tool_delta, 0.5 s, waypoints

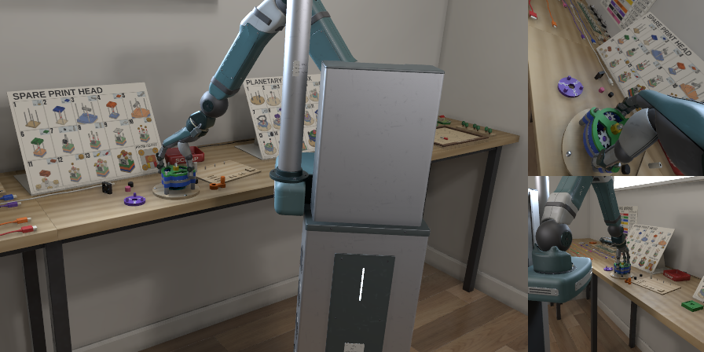R -232 494 1433, 0 100 0, -92 0 39, 80, tips 16 -1 125, 23 95 126, 7 95 125. Base. Camera 558, 1 33 94, 100 -4 0

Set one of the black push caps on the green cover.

R501500500500500499516t499491499i500508500m500509500 B500500500
